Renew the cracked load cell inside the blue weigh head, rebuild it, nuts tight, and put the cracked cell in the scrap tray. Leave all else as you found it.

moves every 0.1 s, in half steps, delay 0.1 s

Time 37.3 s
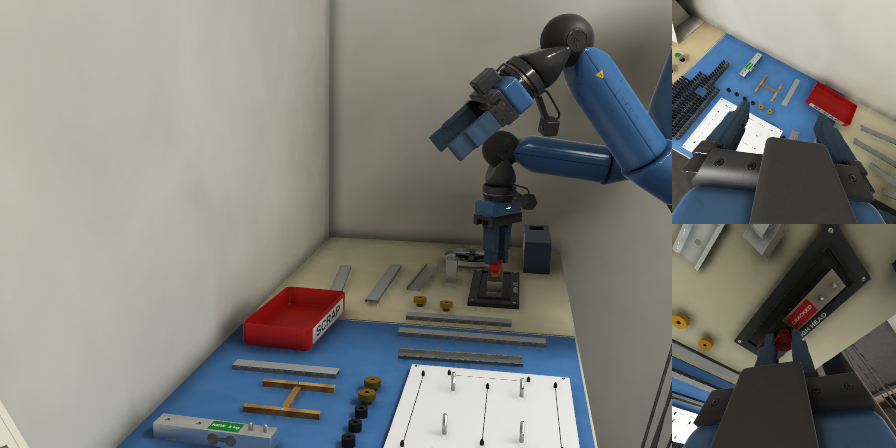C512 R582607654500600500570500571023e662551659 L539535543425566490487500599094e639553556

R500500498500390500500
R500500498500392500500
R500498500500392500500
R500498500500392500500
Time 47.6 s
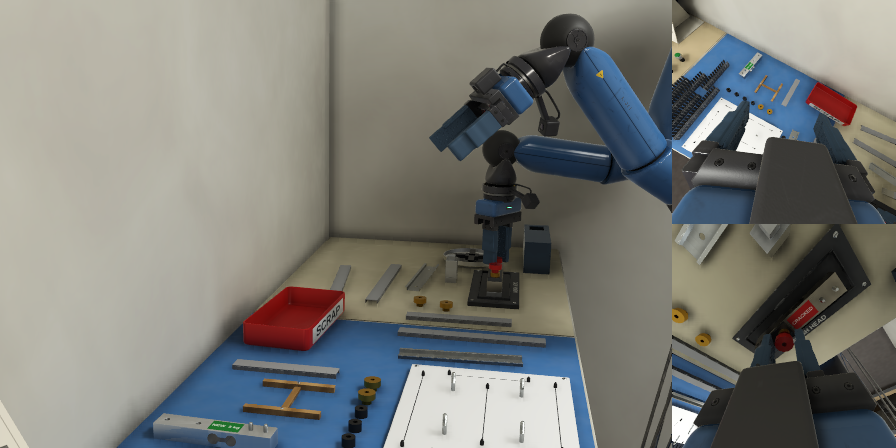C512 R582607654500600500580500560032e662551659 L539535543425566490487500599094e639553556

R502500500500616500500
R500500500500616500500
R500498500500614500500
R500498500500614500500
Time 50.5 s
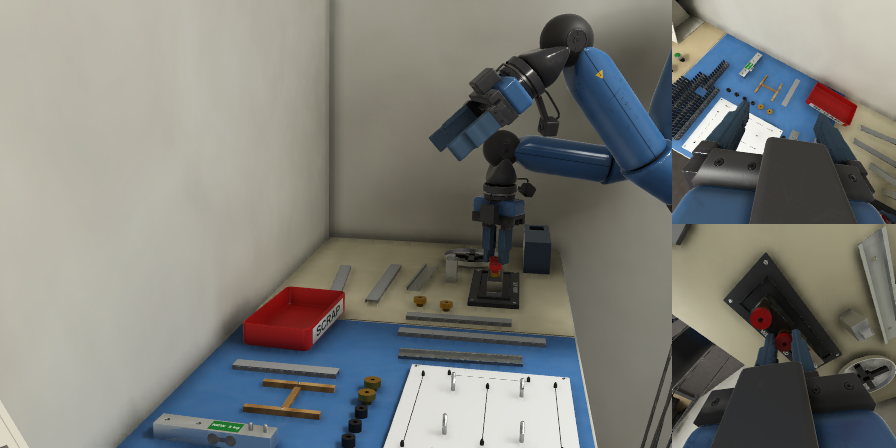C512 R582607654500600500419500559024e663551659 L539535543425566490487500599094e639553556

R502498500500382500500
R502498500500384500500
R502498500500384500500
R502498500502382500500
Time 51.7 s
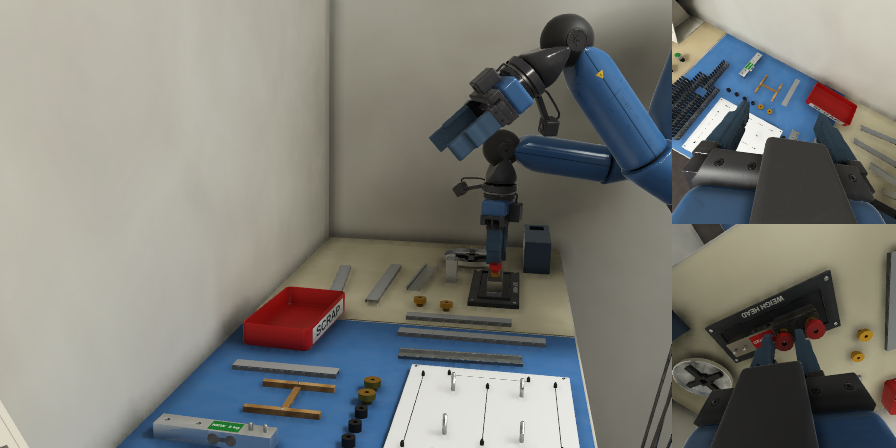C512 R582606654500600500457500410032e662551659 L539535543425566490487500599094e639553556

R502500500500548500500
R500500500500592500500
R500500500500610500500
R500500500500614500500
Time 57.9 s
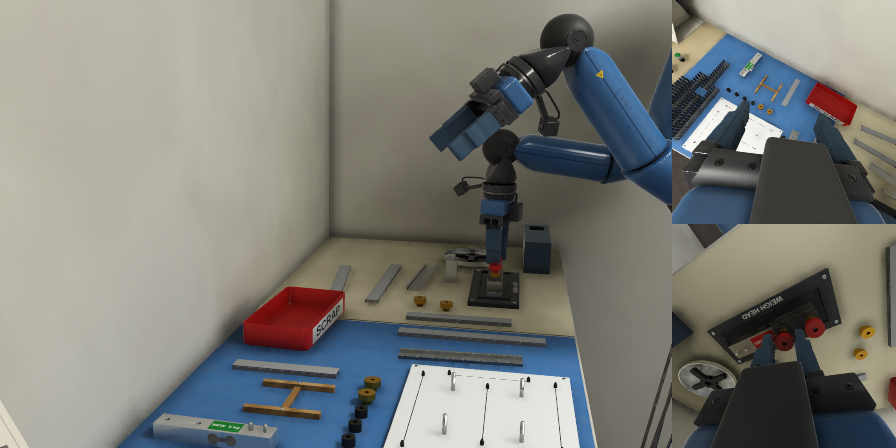C512 R582606654500600500444500417032e662551659 L539535543425566490487500599094e639553556

R500500500500614500500
R502500500500616500500
R500500500500616500500
R500500500500614500500
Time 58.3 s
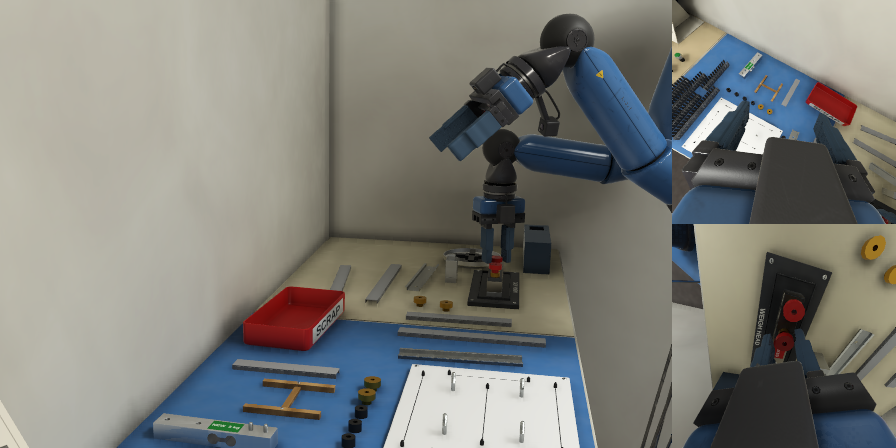C512 R582606654500600500401500489032e662551659 L539535543425566490487500599094e639553556

R500498500500614500500
R502498500500616500500
R500500500500616500500
R500500500500614500500
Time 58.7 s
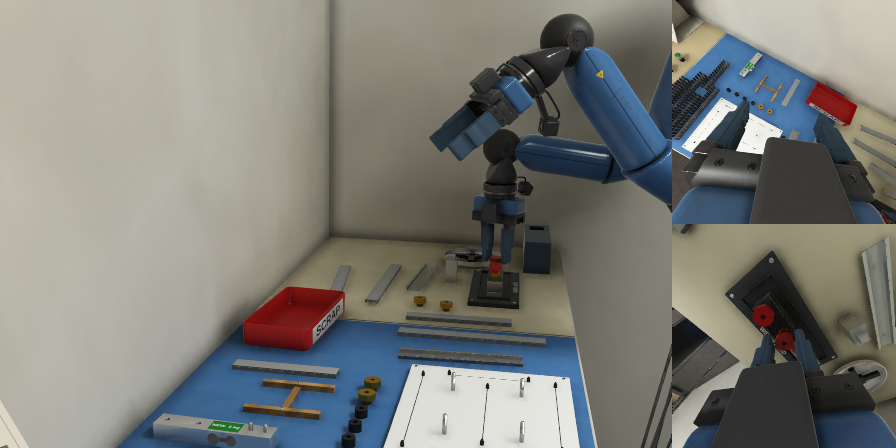C512 R582606654500600500428500569032e662551659 L539535543425566490487500599094e639553556

R500500500500614500500
R500500500500616500500
R500500500500616500500
R500498500500614500500
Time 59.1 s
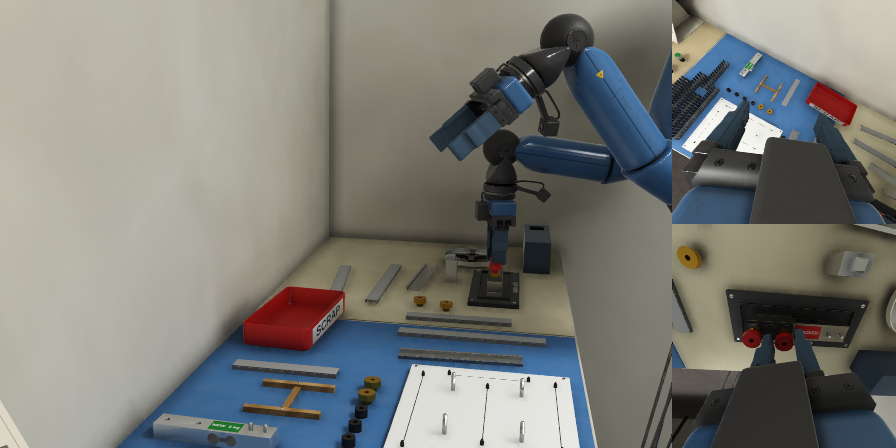C512 R582606654500600500496500600032e662551659 L539535543425566490487500599094e639553556

R500498500498614500500
R500498500498616500500
R502500500500616500500
R502500500500614500500
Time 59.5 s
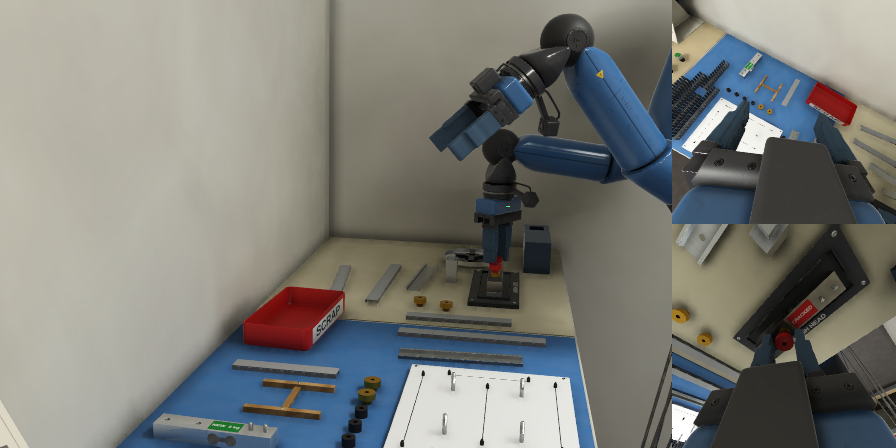C512 R582606654500600500581500559032e662551659 L539535543425566490487500599094e639553556

R500500500500614500500
R500500500500616500500
R500500500500616500500
R500500500500614500500
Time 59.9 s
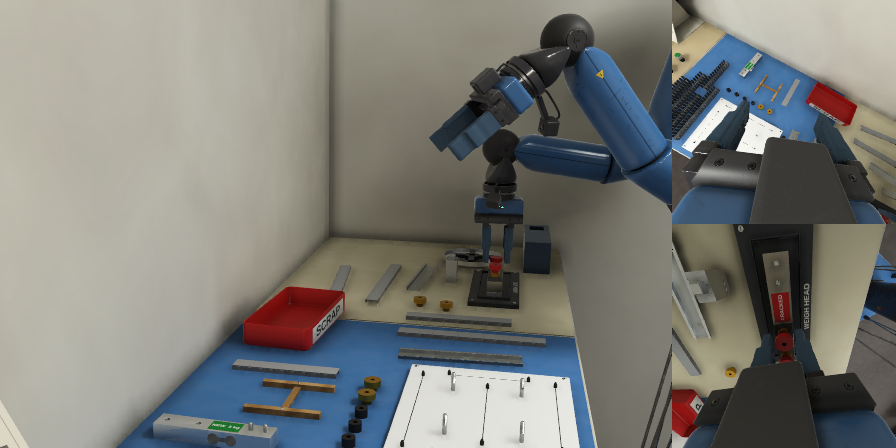C512 R582606654500600500599500487032e662551659 L539535543425566490487500599094e639553556

R500498500500606500469
R500498500500566500500
R500500498500524500500
hold
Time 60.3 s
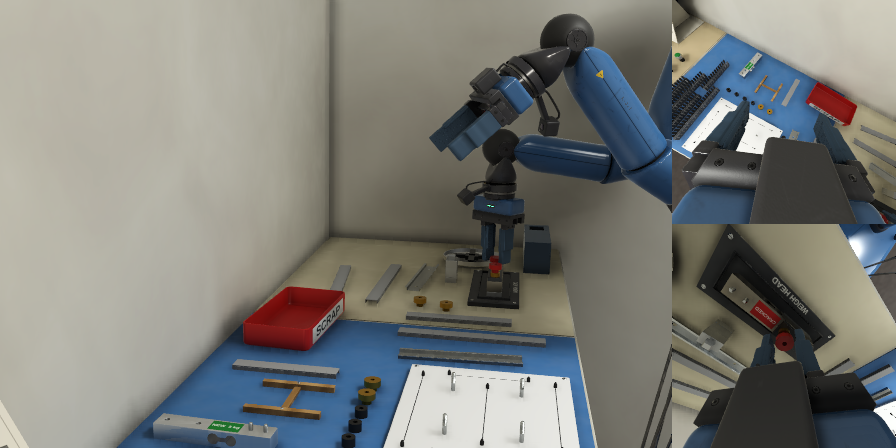C512 R582606654500600500565500424031e662551659 L539535543425566490487500599094e639553556

hold
hold
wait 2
R500500500500450500500
R500498500500400500500
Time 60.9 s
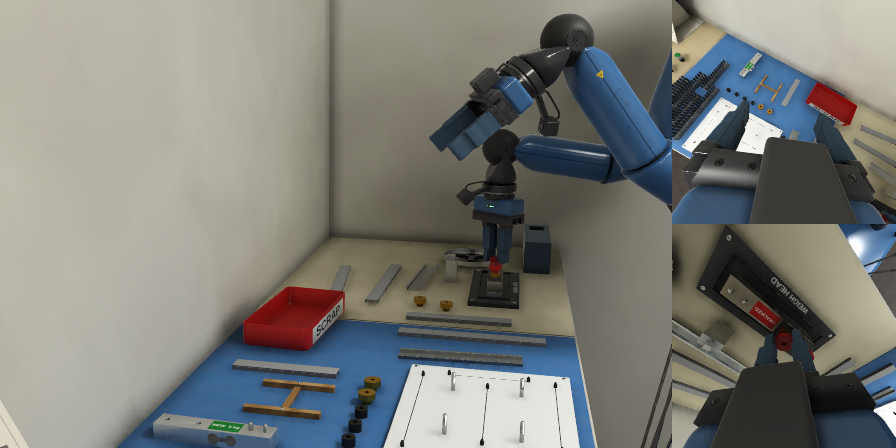C512 R582606654500600500568500427025e662551659 L539535543425566490487500599094e639553556

R500498500500384500500
R500498500500384500500
R500498500500382500500
R500498500500382500500
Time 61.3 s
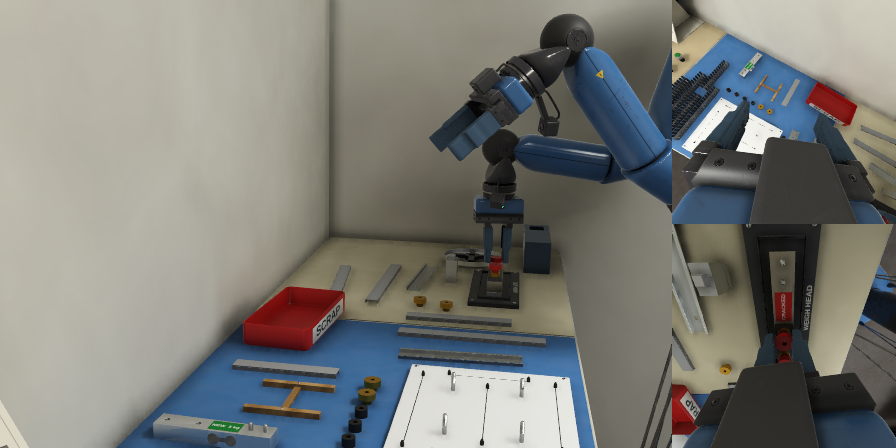C512 R582606654500600500600500506025e662551659 L539535543425566490487500599094e639553556

R500498500500384500500
R500498500500384500500
R500498500500382500500
R500496500500382500500
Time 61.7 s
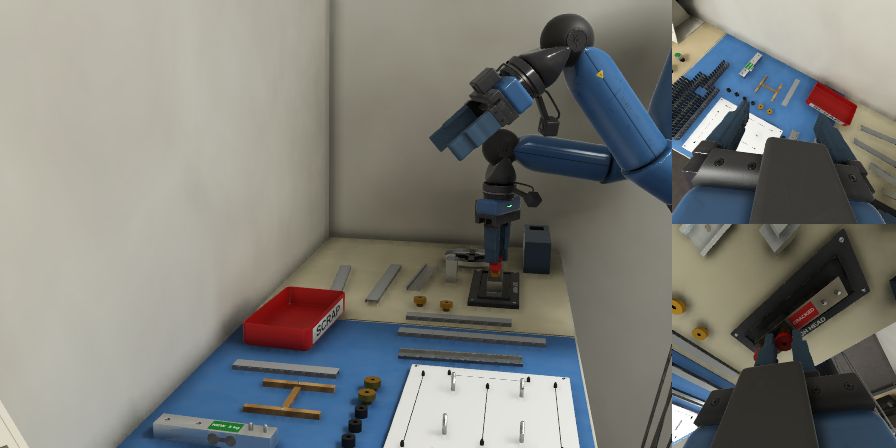C512 R582606654500600500559500581025e662551659 L539535543425566490487500599094e639553556

R500496500500382500500
R500496500500382500500
R502496500500382500500
R502496500500382500500
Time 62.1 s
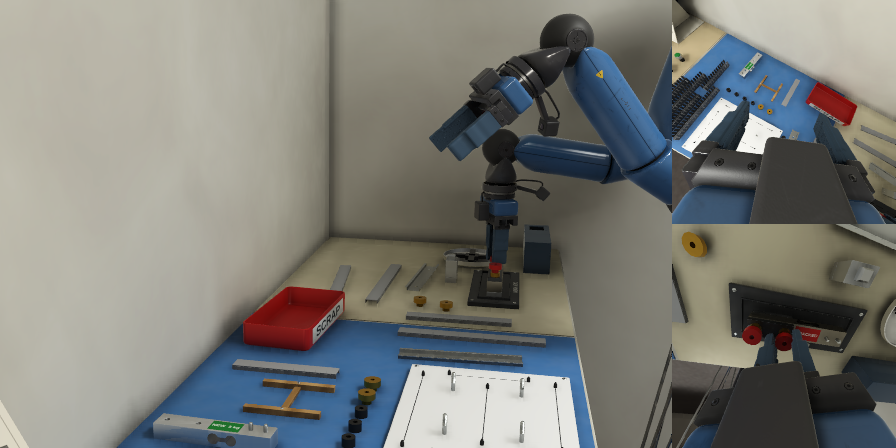C512 R582606654500600500474500597025e662551659 L539535543425566490487500599094e639553556

R500496500500384500500
R500496500500384500500
R500496500500382500500
R500496500500382500500
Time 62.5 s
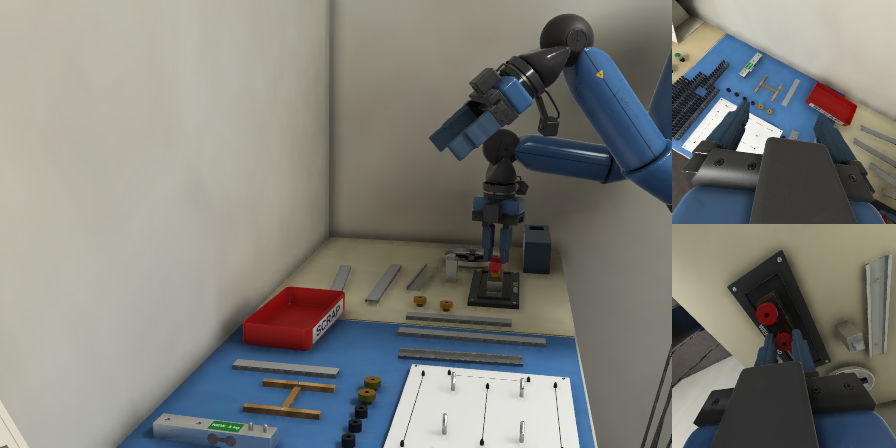C512 R582606654500600500409500541025e662551659 L539535543425566490487500599094e639553556

R500494500500382500500
R502494500500382500500
R502500500500382500500
R502502500500382500500
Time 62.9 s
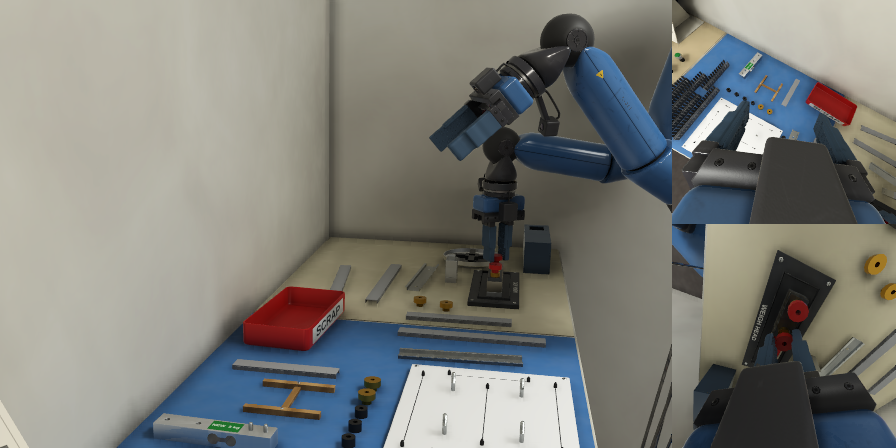C512 R582605654500600500411500454025e662551659 L539535543425566490487500599094e639553556

R500500500500384500500
R500498500500392500500
R500498500500432500500
R500500500500476500500
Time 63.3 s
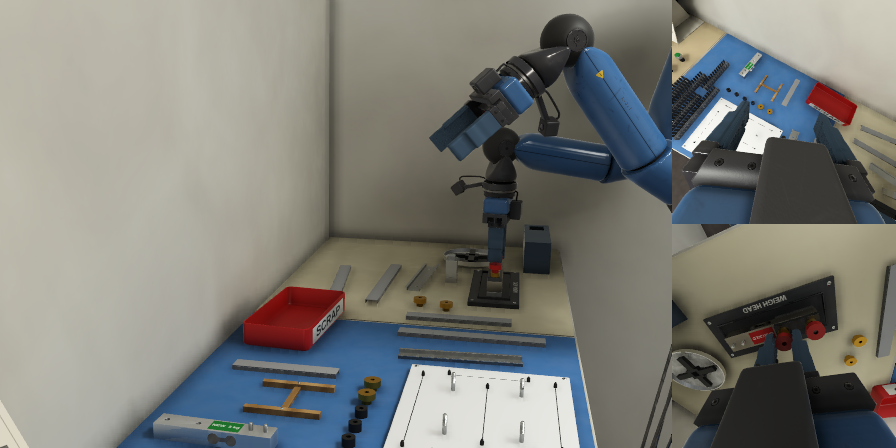C512 R582605654500600500472500404025e662551659 L539535543425566490487500599094e639553556

hold
R502500500500500500500
R502496500
R500480500
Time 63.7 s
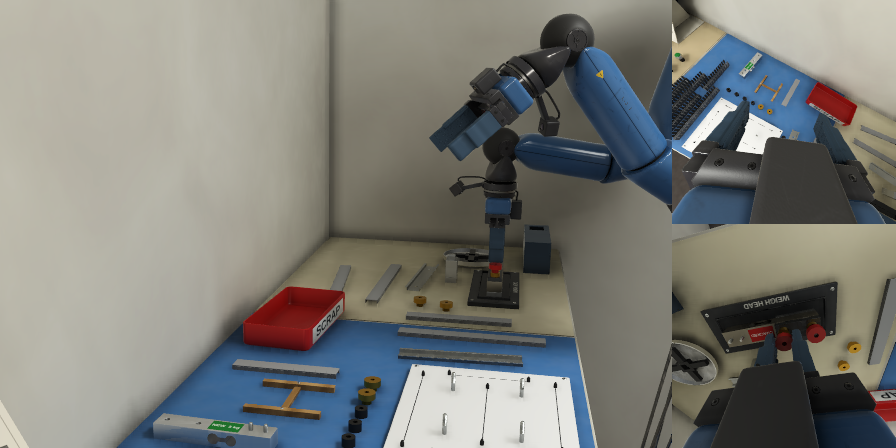C512 R582605654500600500477500403025e662551659 L539535543425566490487500599094e639553556

R500460500500502500500
R496446499500512500500
R492446499500526500500
R486462498500546500500
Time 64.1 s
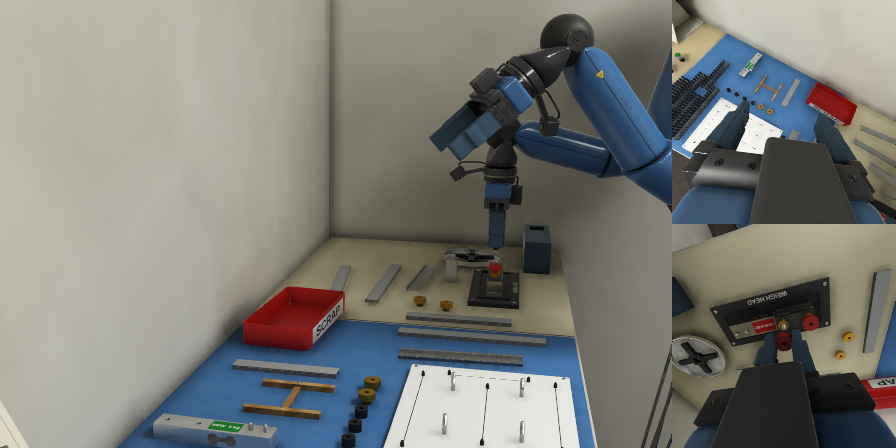C512 R582598654499600500473500404025e661550659 L539535543425566490487500599094e639553556

R478482499500566498500
R474494498500580498500
R472498500500588500500
R470500500500592502500
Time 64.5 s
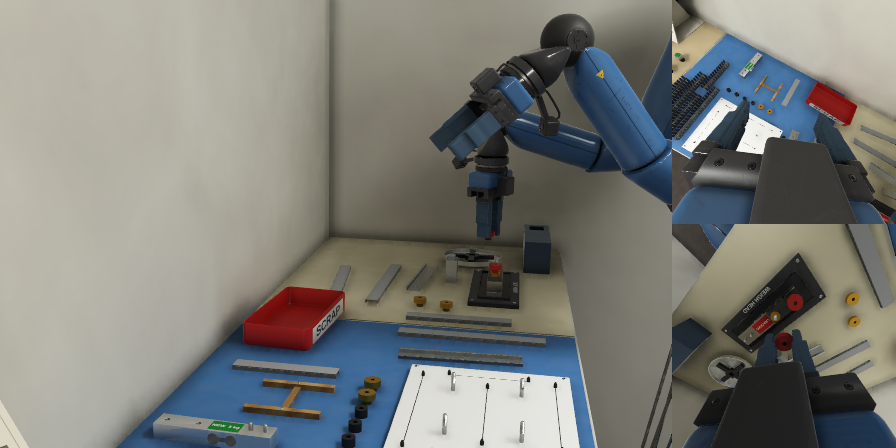C512 R577593653500600500426500432025e656549658 L539535543425566490487500599094e639553556

R470498498500592502500
R472498498500592500500
R470498498500592500500
R470500500500592500500
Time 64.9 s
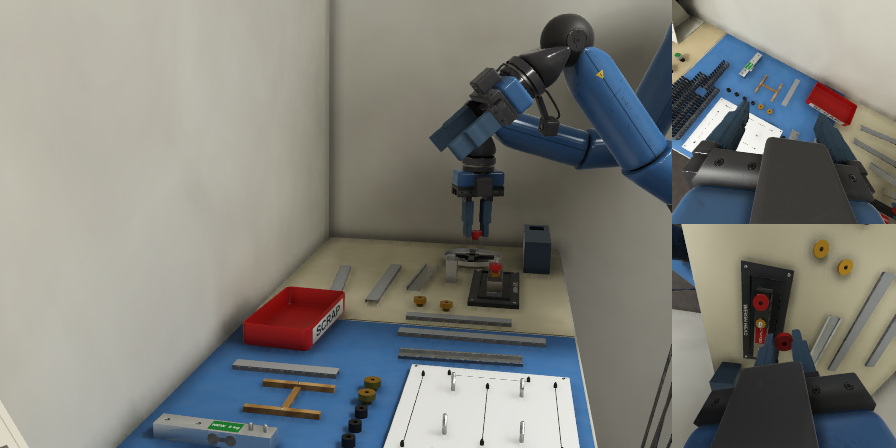C512 R570593653500600500400500496025e650547658 L539535543425566490487500599094e639553556

R470500500500592500500
R470500500500592502500
R472500498500592502500
R472504498500590500500
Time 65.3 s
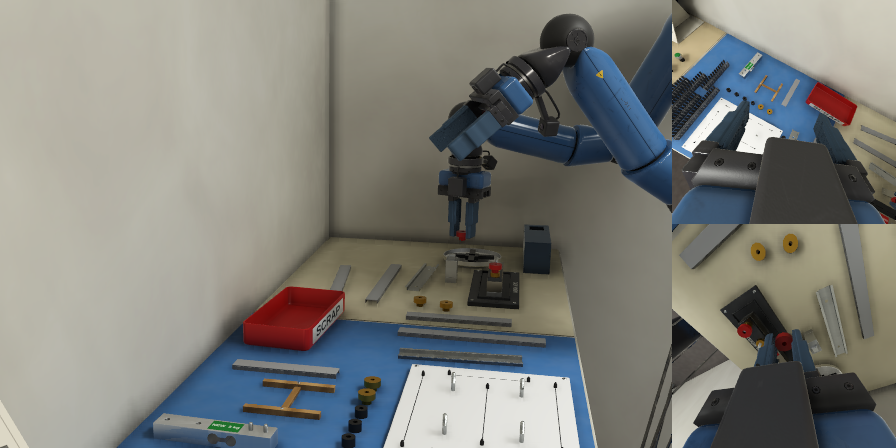C512 R564593653499600500421499561025e644544658 L539535543425566490487500599094e639553556

R472514498500590500500
R474534498500582500500
R476558499500570502500
R484578500500552502500
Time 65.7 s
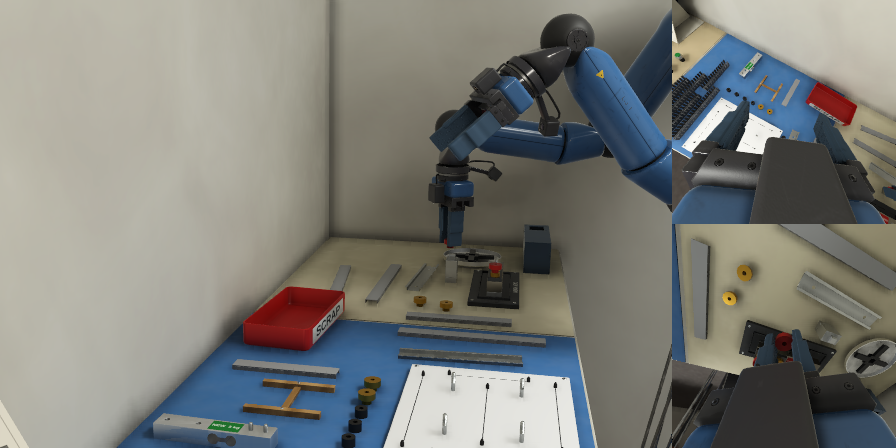C512 R558598652500600501473500596025e638540657 L539535543425566490487500599094e639553556

R490588501500532502500
R496574501500516502500
R500552500
R502526500
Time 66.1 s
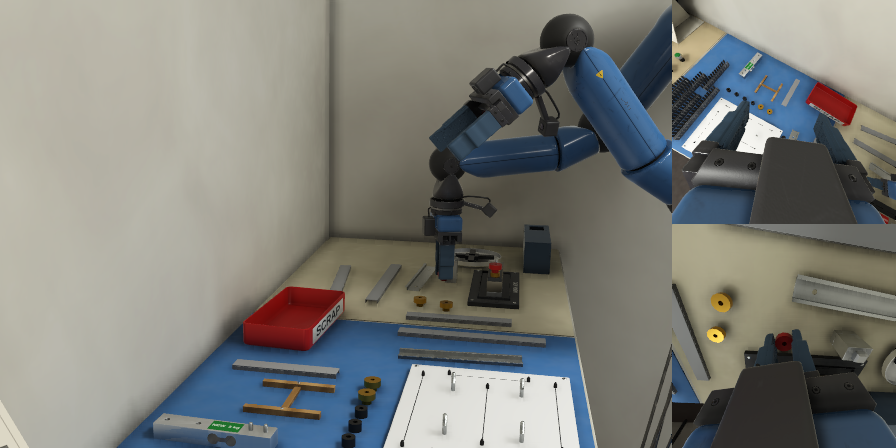C512 R556615653500600501494499600025e634538657 L539535543425566490487500599094e639553556

R502508500
hold
hold
R500510500
R500520500
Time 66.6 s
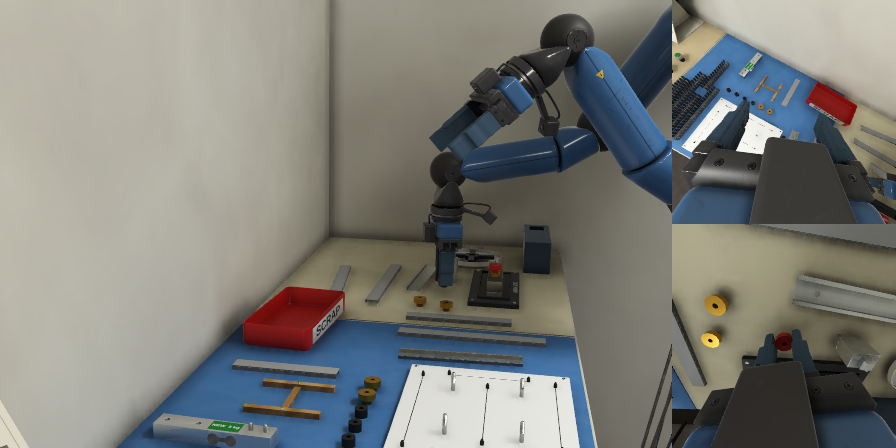C512 R556618653499600500494499600025e633537657 L539535543425566490487500599094e639553556

R500520500
R500514500
hold
hold
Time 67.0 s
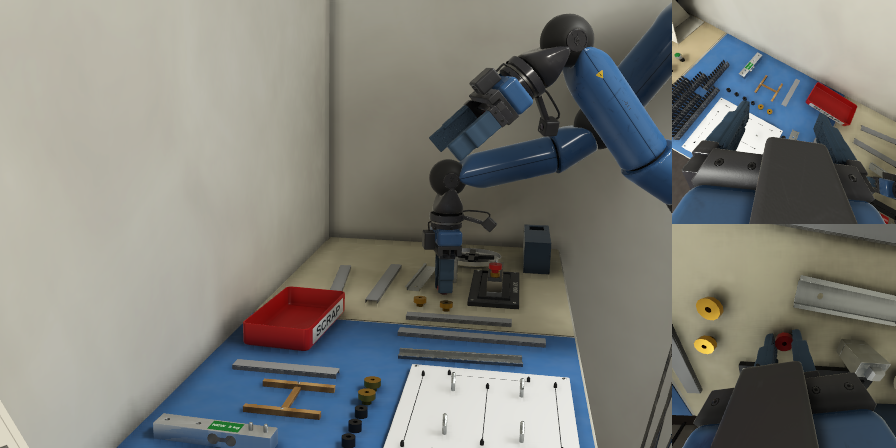C512 R556622653499600500494499600025e631536657 L539535543425566490487500599094e639553556

R500502500498500498510
R500502500498500498507
R500502500500500500500
hold
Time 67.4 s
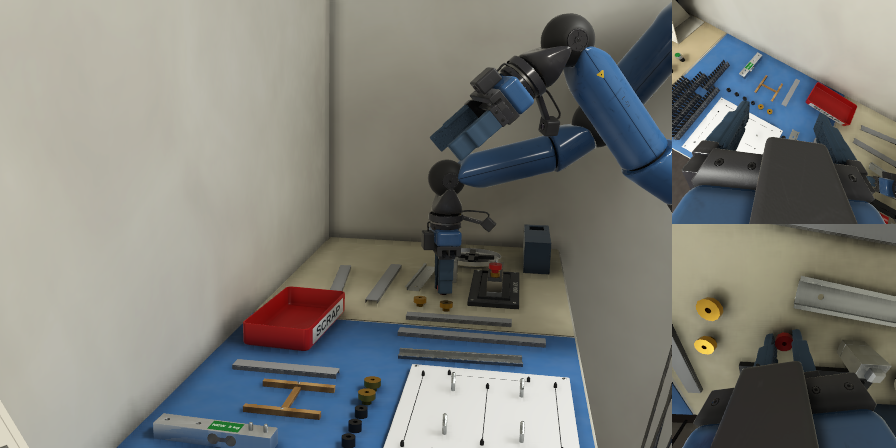C512 R556622653500600500494500600031e630535657 L539535543425566490487500599094e639553556

R500494498
R500476498
R502454500500502500500
R504430501500510500500
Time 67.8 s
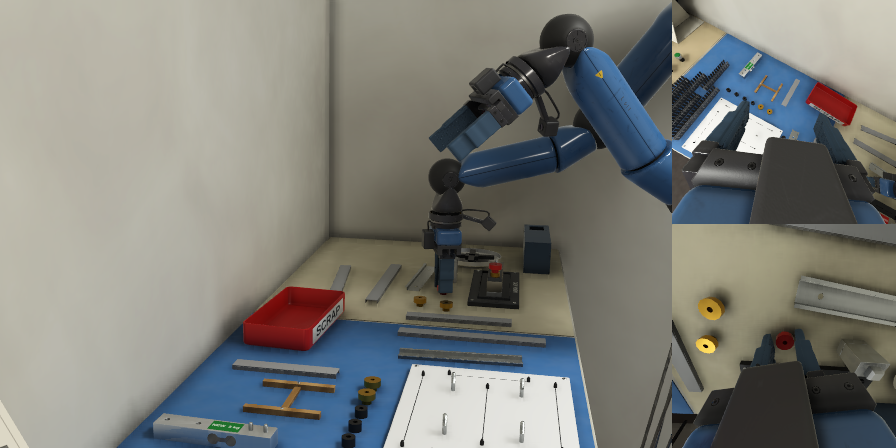C512 R555620652500600500494500600032e632536657 L539535543425566490487500599094e639553556

R507418497500520500500
R513430494500540500500
R519450493500560498500
R523472491500576498500
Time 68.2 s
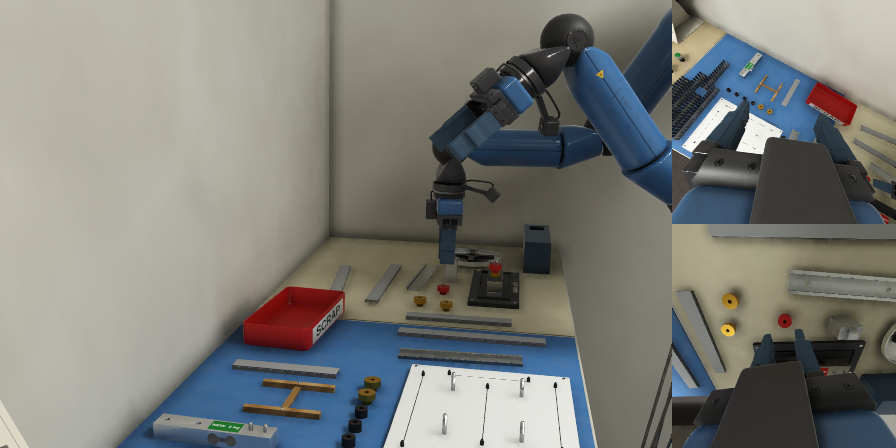C512 R556606652499600500506500600032e637540657 L539535543425566490487500599094e639553556

R525490492500584500500
R526500490500588500500
R526500490500588500500
R526500490500588500500
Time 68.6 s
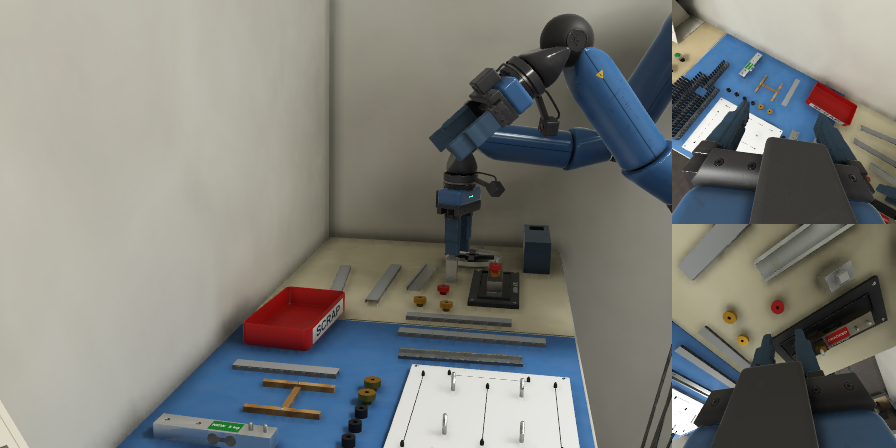C512 R562601650500600500566500575032e642543656 L539535543425566490487500599094e639553556

R528500490498588500500
R526500490498588500500
R528500490500590500500
R526500490500590500500
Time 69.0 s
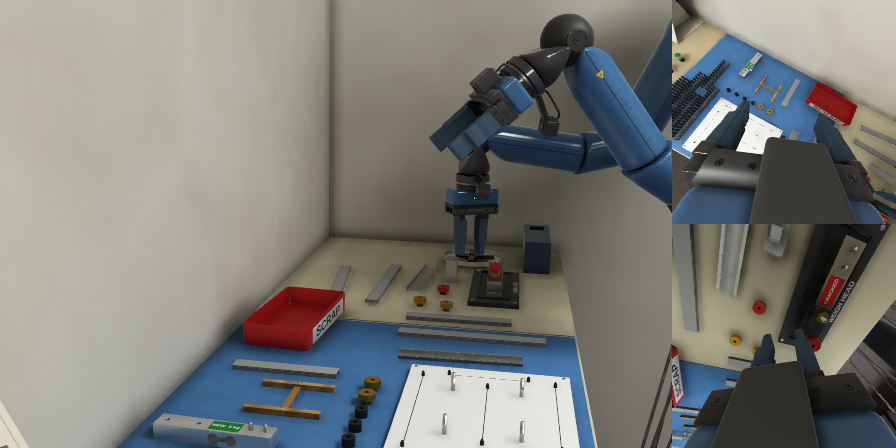C512 R568601648500600500598500517032e648545656 L539535543425566490487500599094e639553556

R526500490500588500500
R526498490500588500500
R528500490500588500500
R526500490500586500500
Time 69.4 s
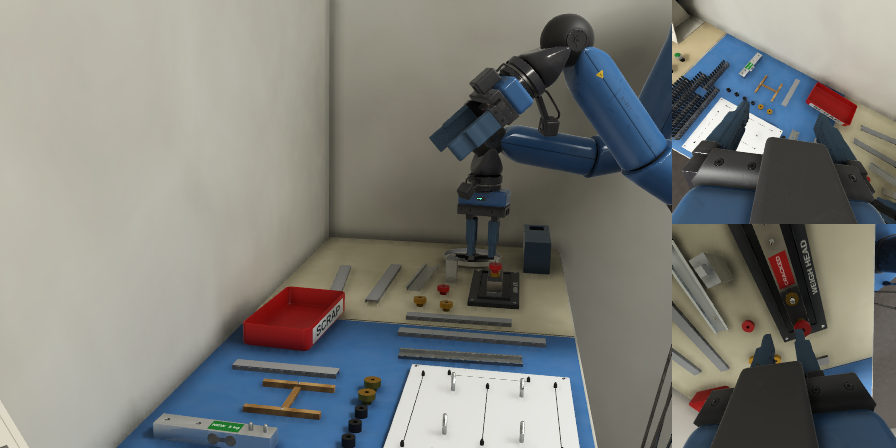C512 R574601645500600500588500452032e653548656 L539535543425566490487500599094e639553556

R524500489500580500500
R519500493500564500500
R515500496498544498500
R507500497498522500500
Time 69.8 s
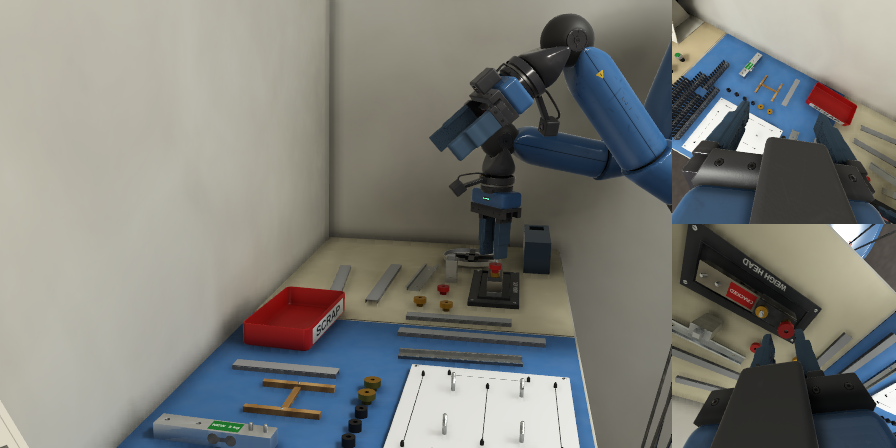C512 R579601643500600500551501414032e658549656 L539535543425566490487500599094e639553556

R500500500500508500500
hold
R500498500
R500498500500498500500
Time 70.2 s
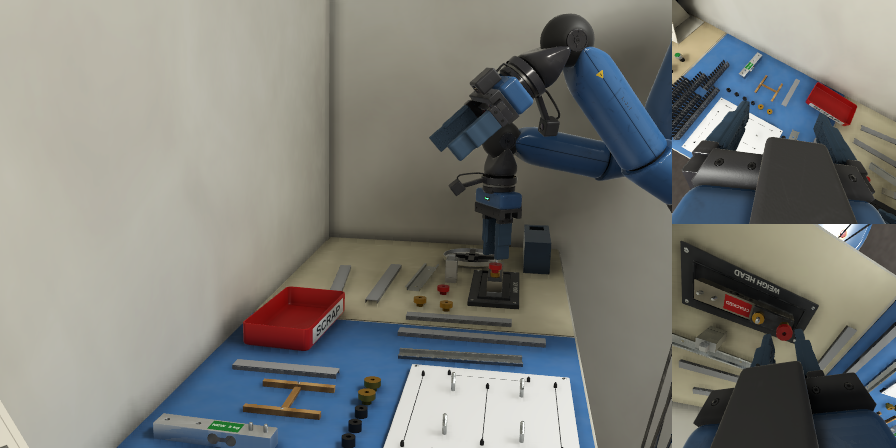C512 R580601643500600500537500407032e658549656 L539535543425566490487500599094e639553556

hold
hold
hold
R502514500
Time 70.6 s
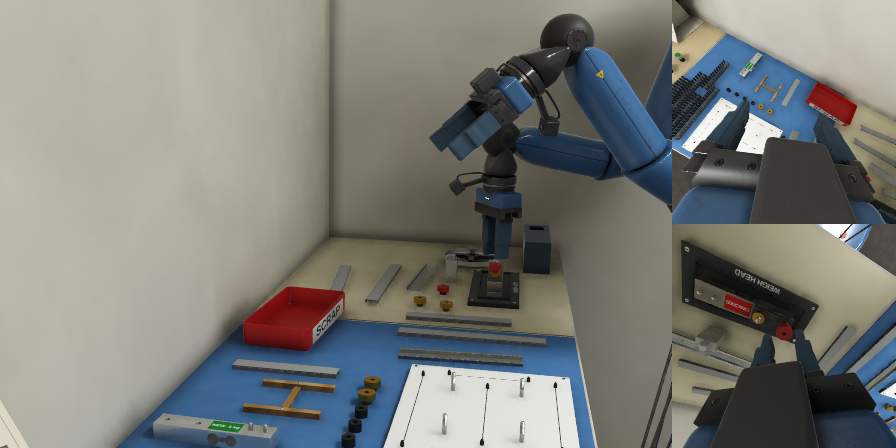C512 R580601643500600500538500407032e658549656 L539535543425566490487500599094e639553556

R502528500
R502532500
R502526500
hold
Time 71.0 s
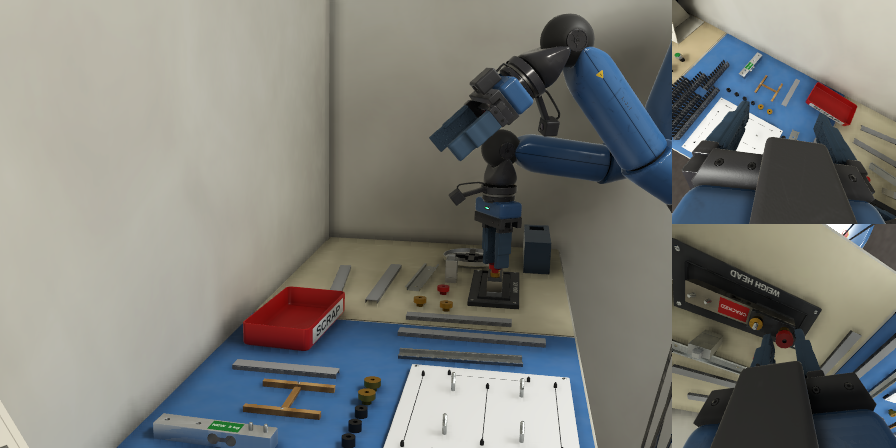C512 R580606643500600500538500407032e659550656 L539535543425566490487500599094e639553556

R500504500
R500500500500500500469
hold
hold
hold
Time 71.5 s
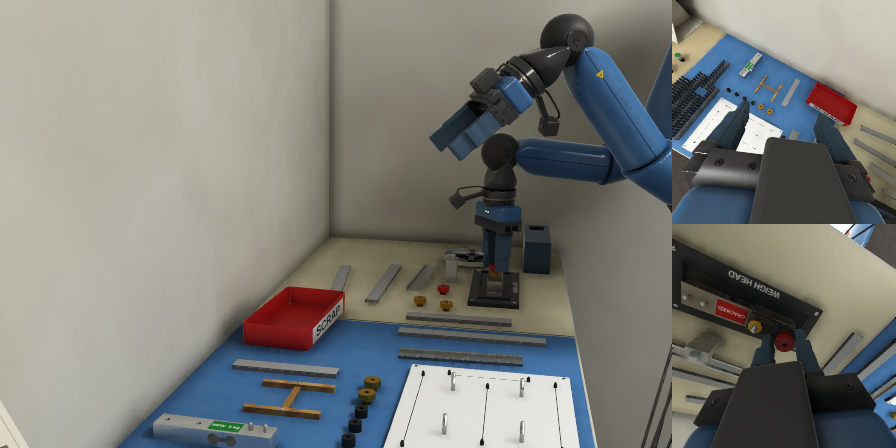C512 R580607643500600500538500407032e659550656 L539535543425566490487500599094e639553556

hold
hold
hold
hold
R500500500500454500500
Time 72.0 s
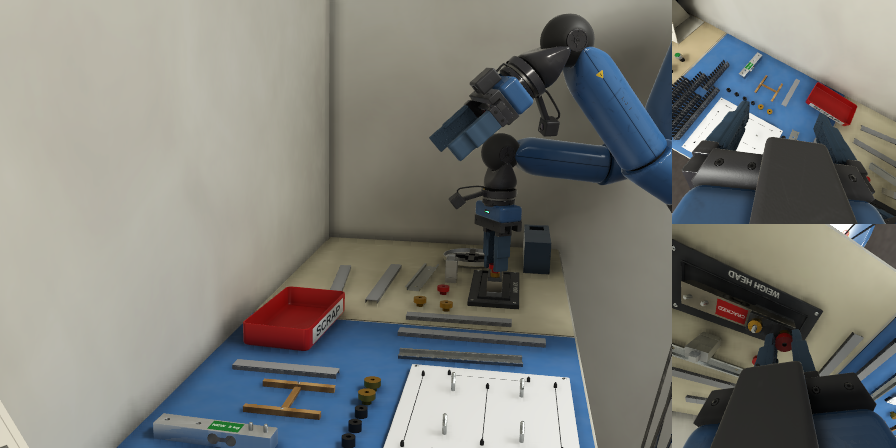C512 R580607643500600500538500407024e659550656 L539535543425566490487500599094e639553556

R500500500500410500500
R500498500500394500500
R500498500500392500500
R500498500500390500500
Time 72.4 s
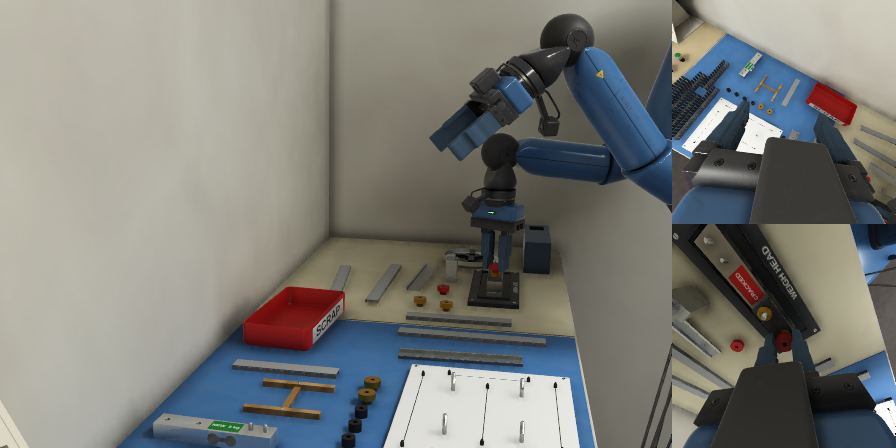C512 R580607643500600500585500448024e659550656 L539535543425566490487500599094e639553556

R500498498500390500500
R500498498500392500500
R500498498500392500500
R500498498500392500500
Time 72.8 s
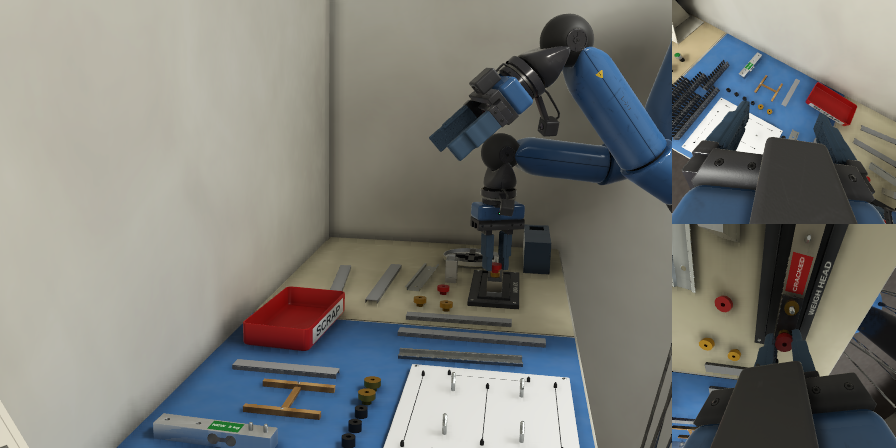C512 R580607643500600500596500527024e659550656 L539535544425566490487500599094e639553556

R502498498498392500500
R502498498498392500500
R502498498500390500500
R502498498500392500500
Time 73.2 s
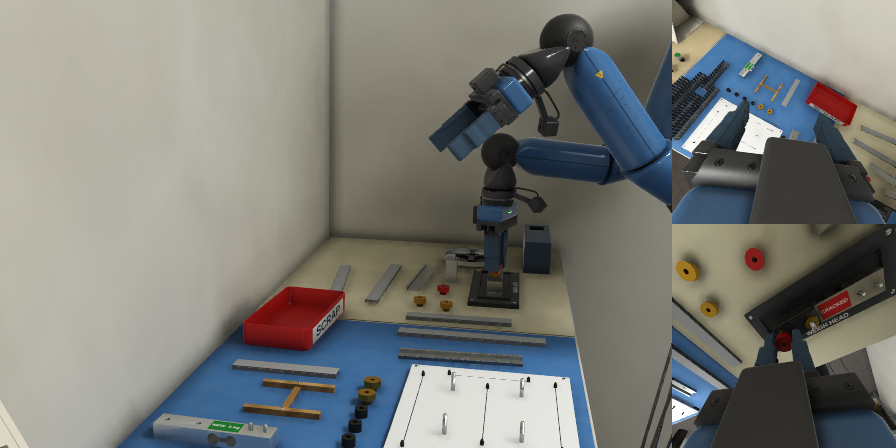C512 R580607643500600500545500589024e659550656 L538535543425566490487500599094e639553556

R502498498500392500500
R502498500500392500500
R502498500500392500500
R502498500500392500500
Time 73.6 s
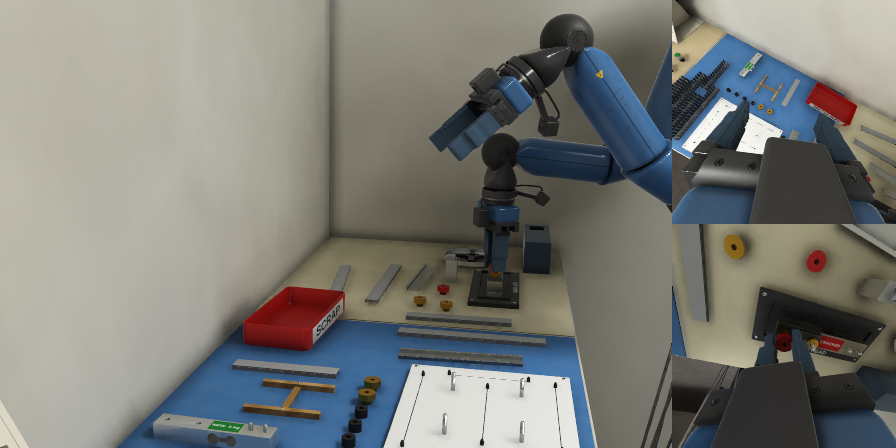C512 R580607643500600500466500594024e659550656 L539535543425566490487500599094e639553556

R502498500500392498500
R502498500500390498500
R502498500500390500500
R502498500500392500500
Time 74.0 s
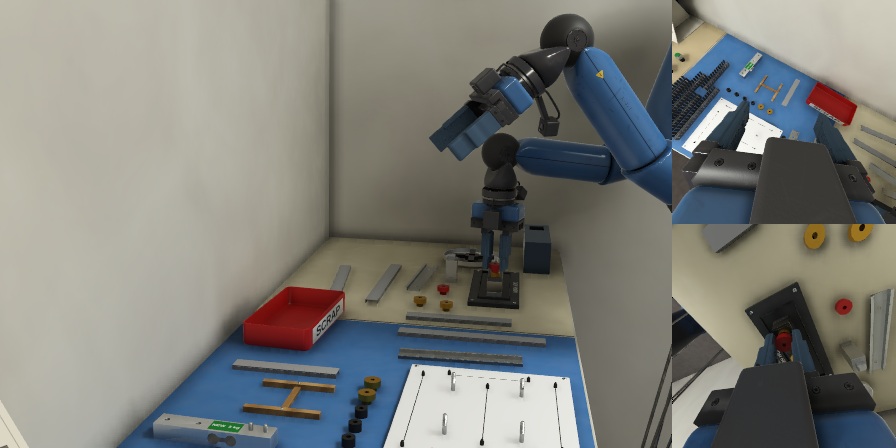C512 R580607643500600500408500538024e659550656 L539535543425566490487500599094e639553556

R502498500500392500500
R502498500500392500500
R502498500500392500500
R500498500500392500500
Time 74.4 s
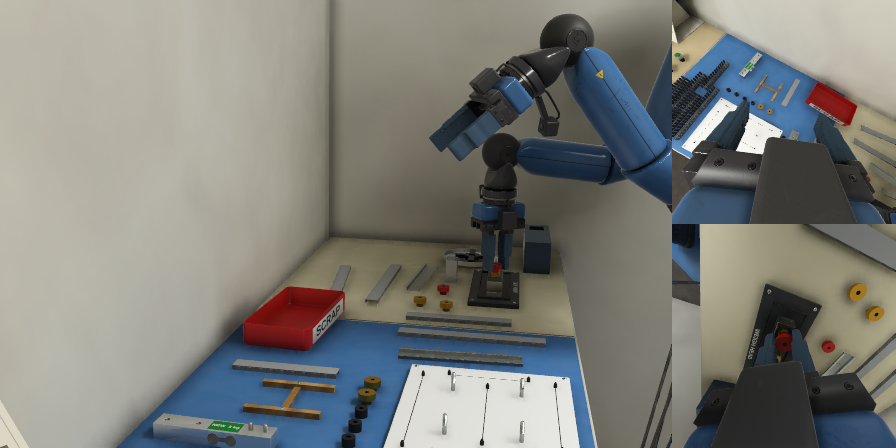C512 R580607643500600500409500459024e659550656 L539535543425566490487500599094e639553556

R500498500500398500510
R500498500500436500507
hold
hold
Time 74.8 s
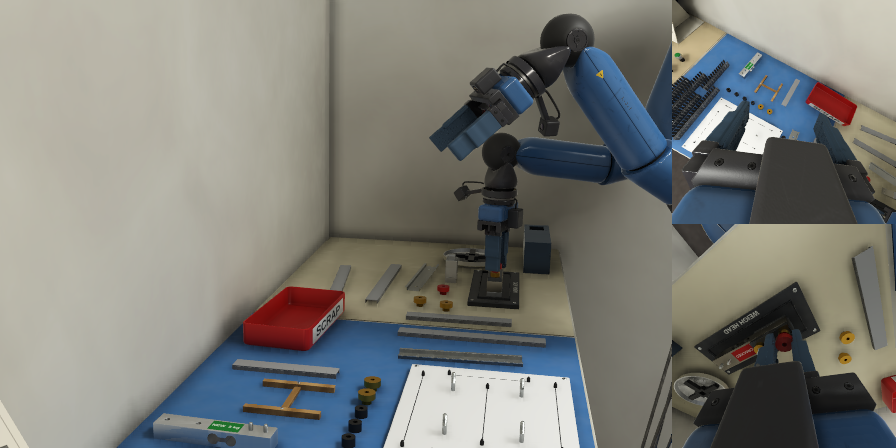C512 R580607643500600500447500415024e659550656 L539535543425566490487500599094e639553556

hold
hold
R502500500500508500500
R502500500500544500500
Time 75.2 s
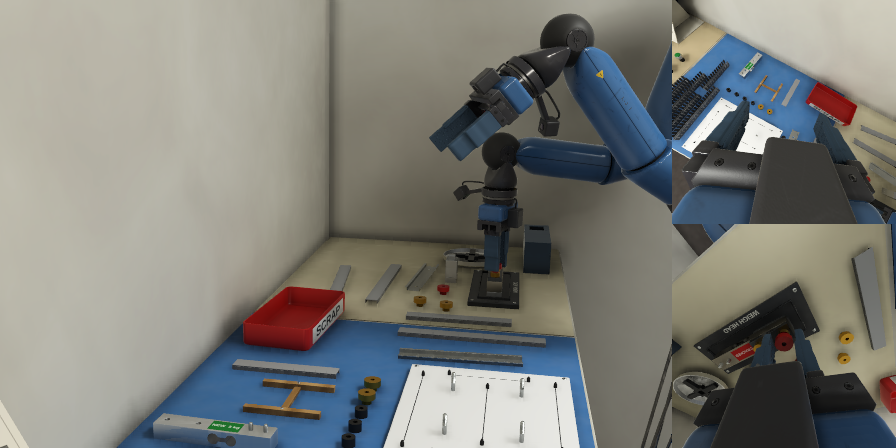C512 R580607643500600500446500416031e659550656 L539535543425566490487500599094e639553556

R500500500500584500500
R500500500500602500500
R500500500500606500500
R500500500500606500500
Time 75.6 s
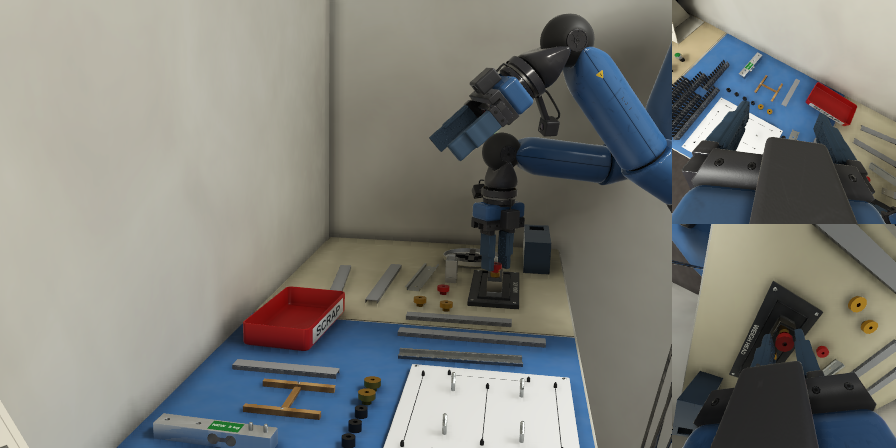C512 R580607643500600500407500463031e659550656 L539535543425566490487500599094e639553556

R500498500500606498500
R500498500500606500500
R500500500500606500500
R502500500500606500500
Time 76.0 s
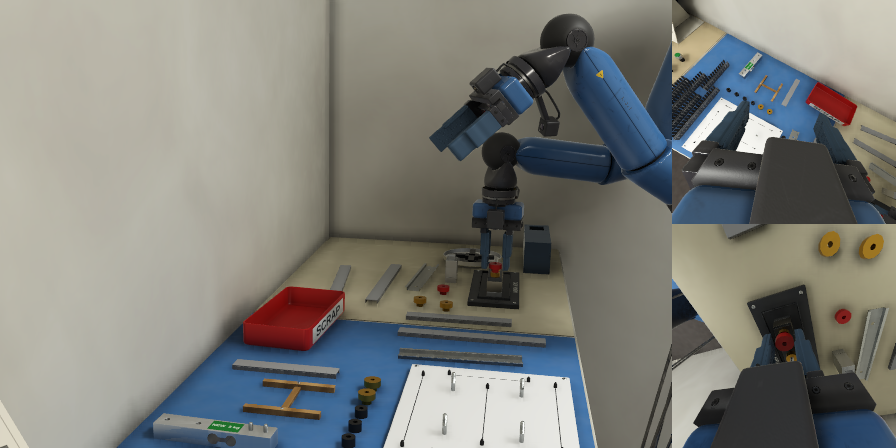C512 R580607643500600500409500541031e659550656 L539535543425566490487500599094e639553556

R500500500500606500500
R500500500500606500500
R500498500500606500500
R500498500500606500500
